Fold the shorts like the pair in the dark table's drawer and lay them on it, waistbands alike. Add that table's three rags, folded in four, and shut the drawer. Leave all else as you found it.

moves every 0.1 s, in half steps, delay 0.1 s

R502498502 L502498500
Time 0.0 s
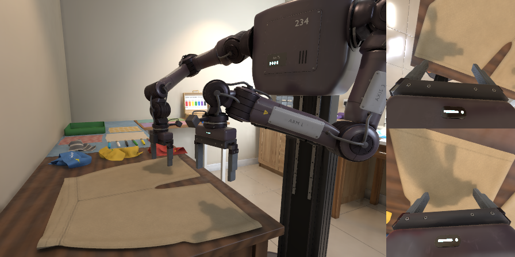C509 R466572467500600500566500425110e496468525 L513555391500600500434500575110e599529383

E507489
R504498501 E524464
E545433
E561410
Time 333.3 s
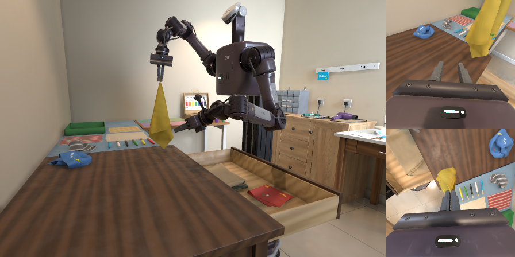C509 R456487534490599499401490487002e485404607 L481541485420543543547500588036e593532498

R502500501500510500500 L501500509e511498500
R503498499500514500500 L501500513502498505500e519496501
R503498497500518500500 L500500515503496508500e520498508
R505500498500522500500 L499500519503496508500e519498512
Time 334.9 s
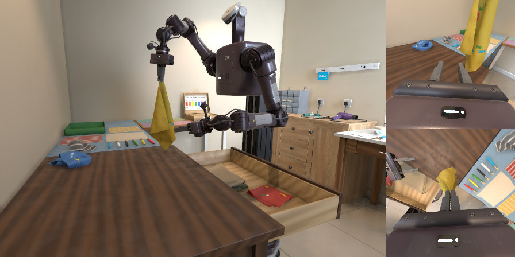C509 R458487529491599505414490550002e488405597 L480543499410517540541501591036e602531516

R503498497500524500500 L499502519505498509500
R503500497500524500500e505500489 L501502520503496508500
R505500498500524500500e512496487 L501500520503496508500
R505498498499524502500 L501500520504498510500
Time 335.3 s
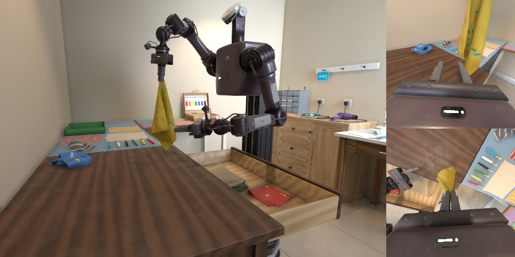C509 R458487528492599507425490566002e489405594 L479543503408510538538500592036e603530522

R503498497499524502500 L501502520503498510500
R503498497500522500500 L499500519503498508500
R503500497500520500500e505500487 L500500517503498508500
R505500498500516500500 L501500513501498507500
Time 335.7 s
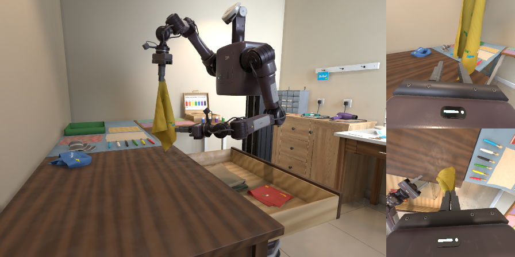C509 R459487526493599508438489578002e490405592 L479544507407502537537500593036e603529525

R504498500498512499500e509496493 L501500509502498505500
L500500506
hold
hold
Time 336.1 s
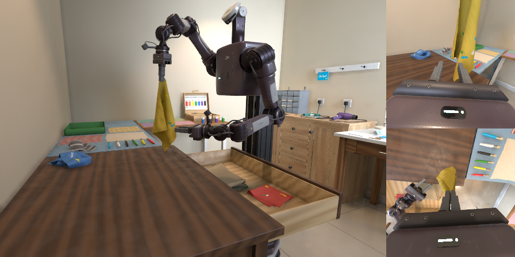C509 R459487526494599508442490581002e491404592 L479544508407500536536500593036e603529527

hold
hold
hold
L502498505
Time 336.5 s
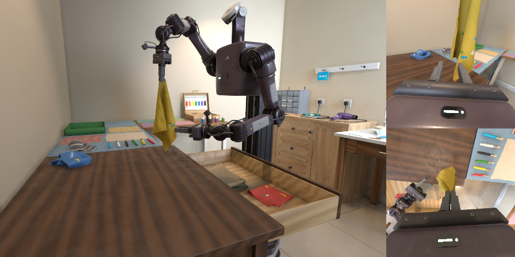C509 R459487526494600508442490581002e491404592 L479544508407500536536500593036e603529526

hold
hold
hold
hold
